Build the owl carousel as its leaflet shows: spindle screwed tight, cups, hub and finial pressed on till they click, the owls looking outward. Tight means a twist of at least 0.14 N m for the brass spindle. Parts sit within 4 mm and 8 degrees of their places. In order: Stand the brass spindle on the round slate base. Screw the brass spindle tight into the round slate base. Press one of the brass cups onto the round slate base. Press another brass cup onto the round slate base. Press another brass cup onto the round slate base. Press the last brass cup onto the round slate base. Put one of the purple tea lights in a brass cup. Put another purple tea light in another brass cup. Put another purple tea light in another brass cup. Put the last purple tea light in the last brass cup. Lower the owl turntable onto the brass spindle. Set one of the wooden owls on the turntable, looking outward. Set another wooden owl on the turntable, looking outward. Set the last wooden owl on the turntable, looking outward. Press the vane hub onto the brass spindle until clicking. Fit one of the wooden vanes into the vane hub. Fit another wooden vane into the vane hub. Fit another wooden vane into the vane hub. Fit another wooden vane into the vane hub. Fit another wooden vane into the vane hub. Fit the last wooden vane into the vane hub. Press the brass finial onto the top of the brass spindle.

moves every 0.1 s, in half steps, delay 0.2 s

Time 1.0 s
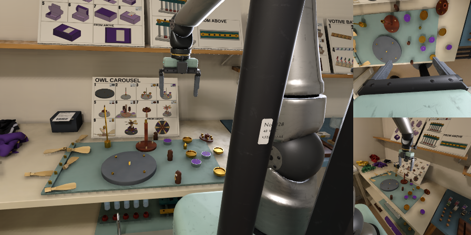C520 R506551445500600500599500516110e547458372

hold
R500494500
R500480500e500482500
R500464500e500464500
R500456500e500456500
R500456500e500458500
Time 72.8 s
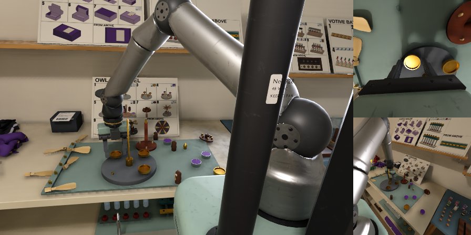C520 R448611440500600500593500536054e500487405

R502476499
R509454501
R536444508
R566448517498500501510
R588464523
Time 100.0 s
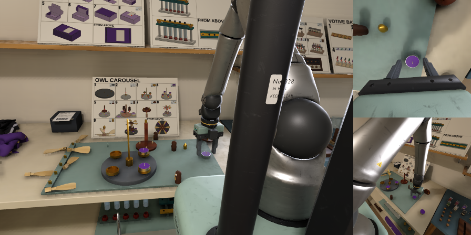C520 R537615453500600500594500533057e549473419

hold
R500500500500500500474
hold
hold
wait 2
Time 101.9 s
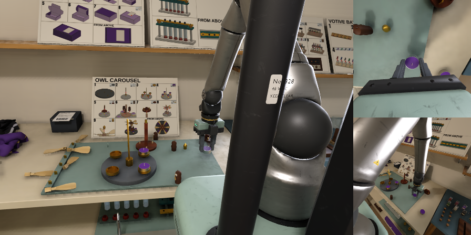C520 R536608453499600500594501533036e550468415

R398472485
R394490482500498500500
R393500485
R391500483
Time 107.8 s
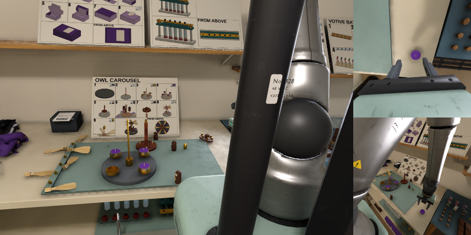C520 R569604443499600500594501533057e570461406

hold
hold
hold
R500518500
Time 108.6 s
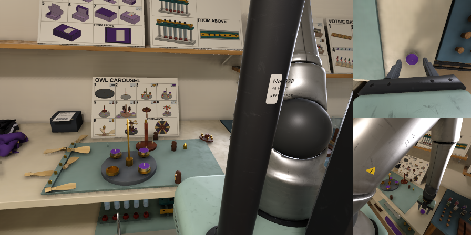C520 R571614443500600500594500533057e571468415

hold
hold
hold
R500500500500500500474
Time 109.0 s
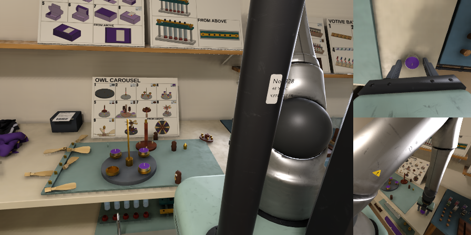C520 R571618443500600500594500533057e571472419

hold
hold
hold
hold
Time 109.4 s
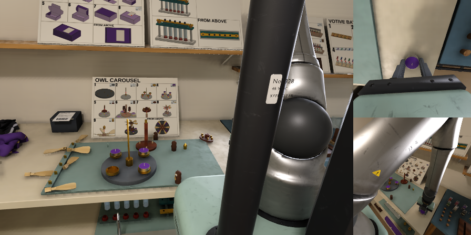C520 R571618443500600500594500533036e571472419

R500500500500500500494
hold
hold
R500476500
R500458500
R499468498
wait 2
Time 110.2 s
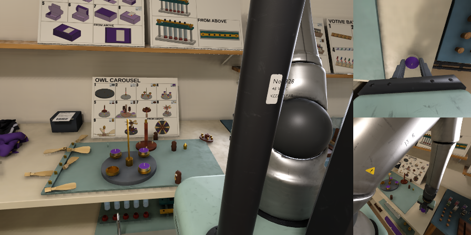C520 R571612443500600500594500533036e571468415

hold
R482484494
R460468489
R436458482500502500500
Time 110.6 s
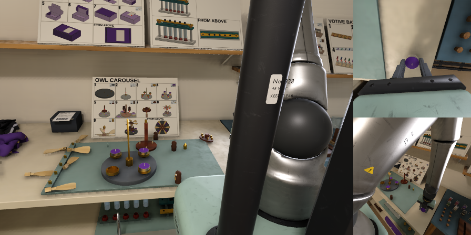C520 R570611443500600500594500533036e571467414

R417458474
R407466470500502500500
R402476470
R401486471500502500500
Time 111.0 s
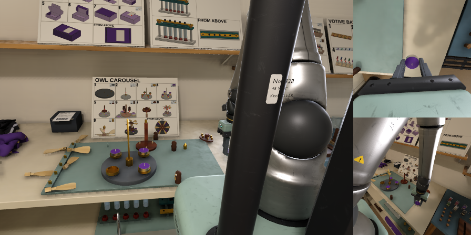C520 R555602438500600500595500532036e562460406

R398492470
R397496468498502501500
R398500470498502501500
R398500470500502500500
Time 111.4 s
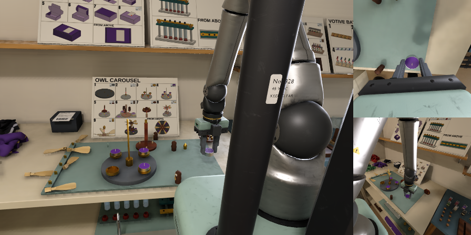C520 R533600432500600501595500531036e547457400

R398500470500502500500
R400500469501502502500
R398500470501502502500
R397500468500504500500
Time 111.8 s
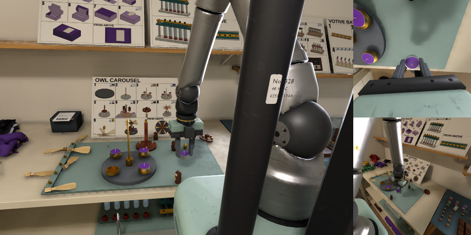C520 R510600425500600500596499529036e532458395

R398500470
R399500471
R397500472499502503500
R396502475
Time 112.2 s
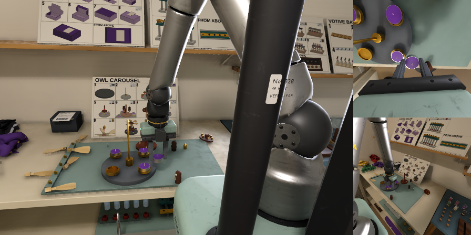C520 R487600418501600500596499527036e519460389

R396500479500502500500
R398502489
R403510498
R434526504
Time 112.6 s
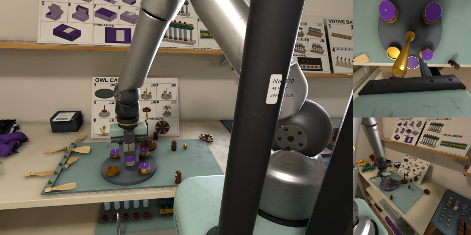C520 R464600413500600500597500526036e507465385

R467538503501502502500
R490528502
R498510501
hold
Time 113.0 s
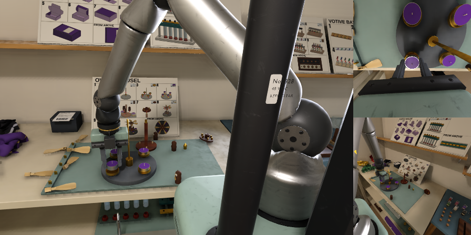C520 R452606413500600500597500525036e498474385

hold
R500504500
R500510500
R500514500
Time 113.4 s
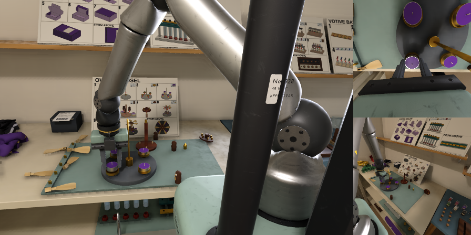C520 R452606413500600500597500525036e497474385

R500512500
R500506500
hold
hold
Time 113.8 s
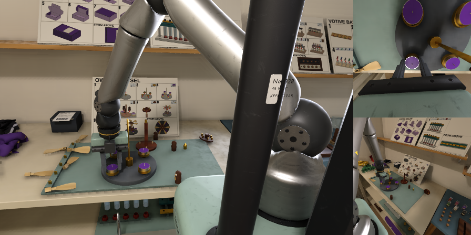C520 R452609413500600500597500525036e496476386

R500502500500500500514
hold
hold
hold
hold
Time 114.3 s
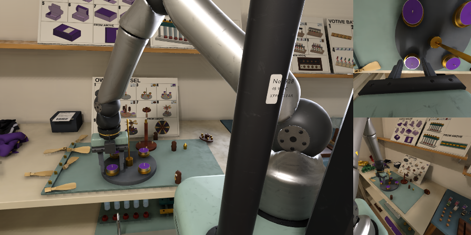C520 R452609413500600500597500525050e496476386

hold
R499474503
R492450508500498500500
R469446529500492500500
R443452555500488500489
R450458578500484500500
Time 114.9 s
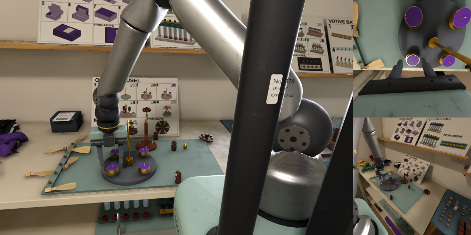C520 R450602415500600500597500526050e498473385

R476460591500482500500
R507462599500482500500
R531466598500480500500
R547464591500480500500
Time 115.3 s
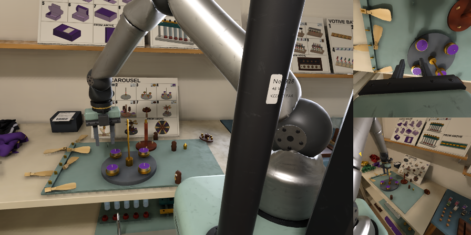C520 R442592433500600500593500538039e499476391

R558464586500480500500
R567466580500480500500
R573468573500482500500
R576468572500484500500
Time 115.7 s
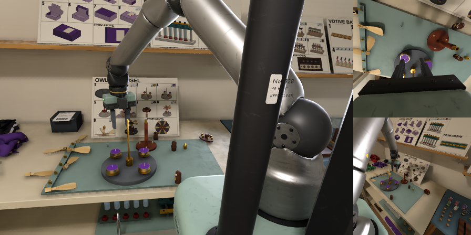C520 R453584453500600500585500552039e508476401

R574472566500484500500
R558492549500488500500
R537510532
R518510516
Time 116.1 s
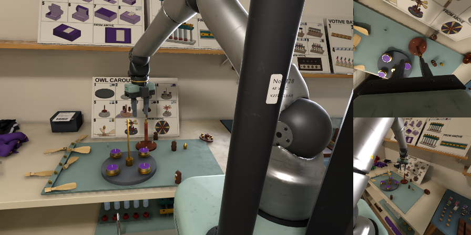C520 R470578468500600500578500562039e518473407

hold
hold
hold
R500518500
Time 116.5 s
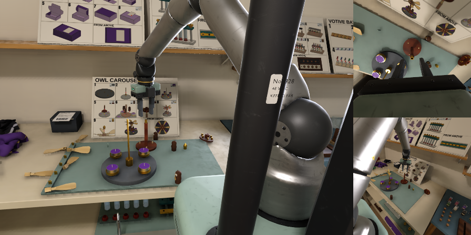C520 R473580471500600500578500563039e521474410

R500538500500498500500
R500552500
R500556500
R500550500
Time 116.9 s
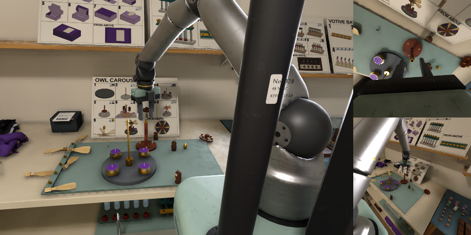C520 R473585471500600500577500564039e520476411

R500540500
R500522500
hold
hold
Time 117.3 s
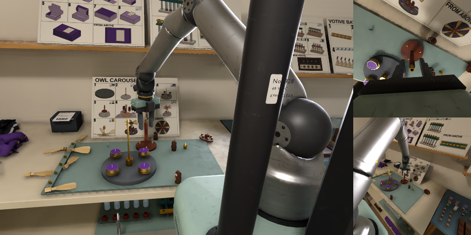C520 R473595471500600500577500564039e518481414

hold
R500500500500500500470
hold
hold
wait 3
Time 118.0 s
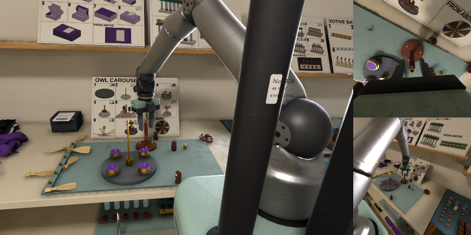C520 R473595471500600500577500564031e517481415

hold
R500500500500500500496
R500500500500500500505
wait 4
R500480500
R500458500
R502450499
R500456500
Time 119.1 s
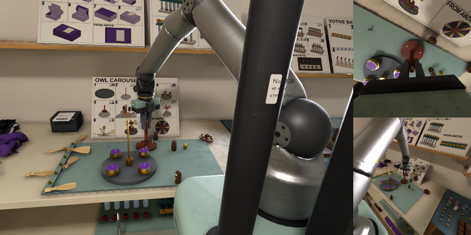C520 R473594471500600500577500564014e518481414

R500474500
hold
R500500500
hold
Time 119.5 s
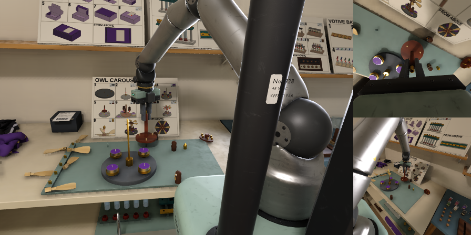C520 R473585471500600500577500564014e520476411

R500496500
R499476498
R498452496
R499426492
R498406490
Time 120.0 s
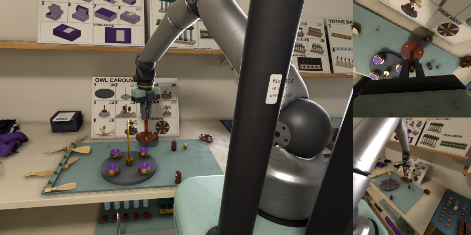C520 R473583471500600500577500564014e520475411

R497398488
R495398483
R493402473
R489406459
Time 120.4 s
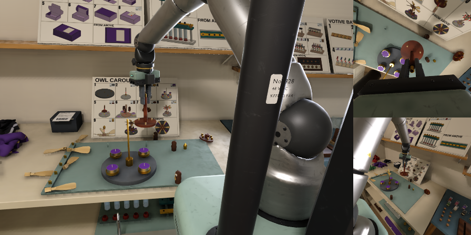C520 R473564468500600500577500564014e524467404

R485422439
R480440424
R477466410
R476488402
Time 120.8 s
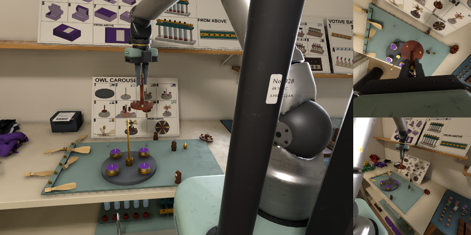C520 R470544459500600500577500564014e528459394

R477502401
R478512407
R483526435
R490534467
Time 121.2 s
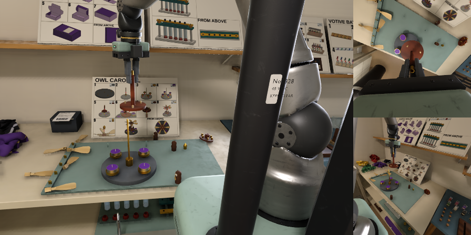C520 R465539438500600500577500564014e530452382

R498522490
hold
R500500500
hold
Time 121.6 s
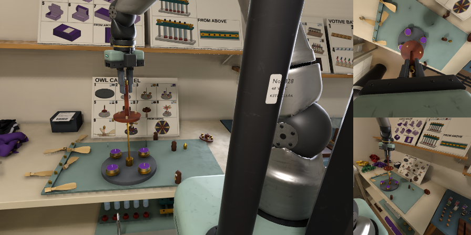C520 R463545429500600500577500564014e530451379

hold
hold
R500504500
R500508500
R500508500
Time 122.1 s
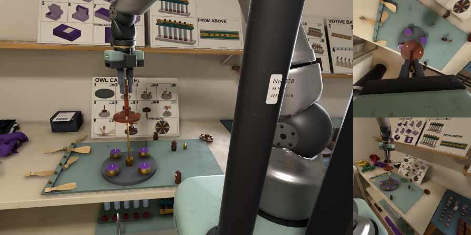C520 R463545429500600500577500564014e530451379

R500508500
hold
hold
hold
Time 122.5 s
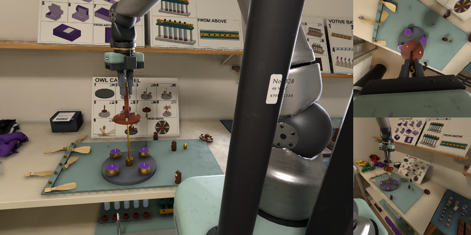C520 R463547429500600500577500564014e529452380

R500520500
R500540500
R500554500
R500560500
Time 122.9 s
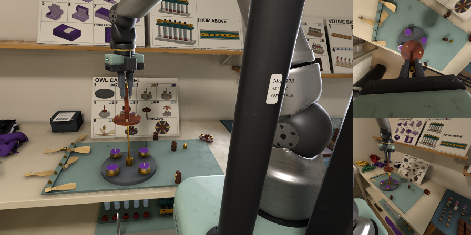C520 R463549429500600500577500564014e529452380

R500564500
R500562500
R500560500
R500562500
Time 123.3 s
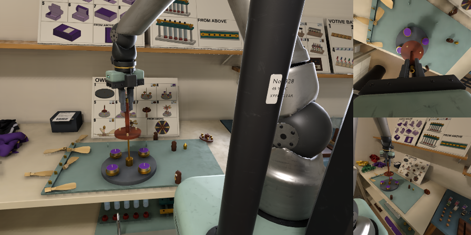C520 R463562429500600500577500564013e525455384

R500562500
R500560500
R500554500
R500546500
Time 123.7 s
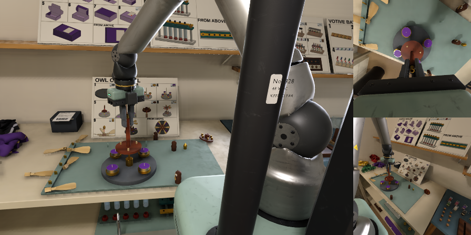C520 R463576429500600500577500564013e520460389

R500526500
hold
hold
R500502500500500500522
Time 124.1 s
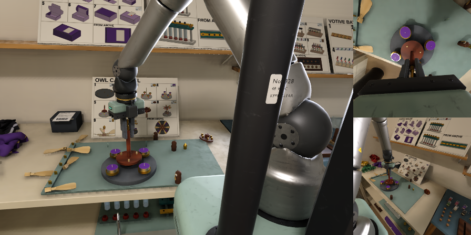C520 R463585429500600500577500564014e516463392

hold
hold
hold
hold
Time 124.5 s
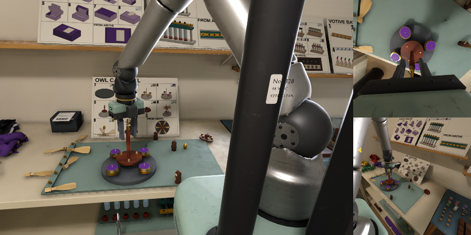C520 R463585429500600500577500564035e516463392

hold
R503484497501506502500
R510472487503518503500
R527488467508540503500
R544512451510560504506
R554524453513570505500
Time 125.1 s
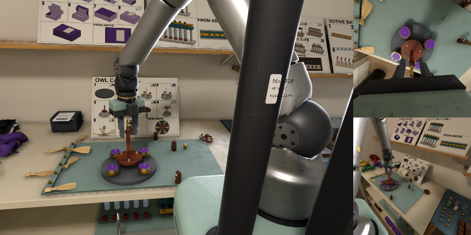C520 R464582428499600501581500559035e518461389

R557524465515574505500
R559524475516574502500
R561524480516574497500
R561522485516576496500
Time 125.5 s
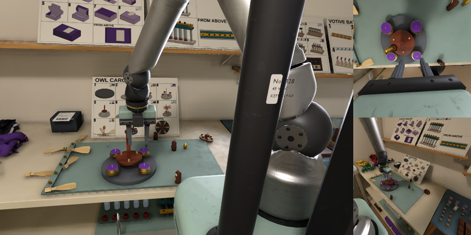C520 R475586418498599512599500512041e518456376

R562522487516576496500
R567524489514574492500
R571524489513574490500
R575530488511574489500
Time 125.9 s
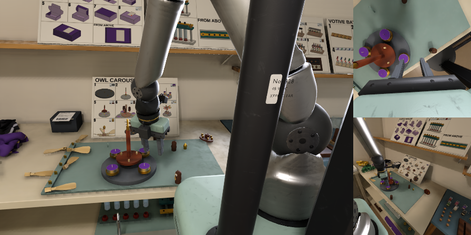C520 R488591414510597521590500456041e510457364

R574532486511568489500
R556534489507548491500
R531532491502528495500
R514520496501512497500
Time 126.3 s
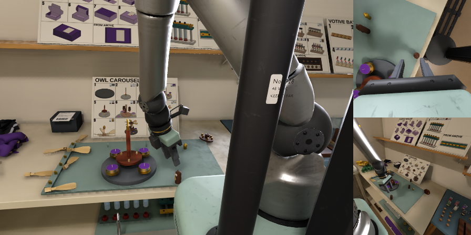C520 R505598412529594519553500415041e500463359

R504506498
hold
hold
R499514503
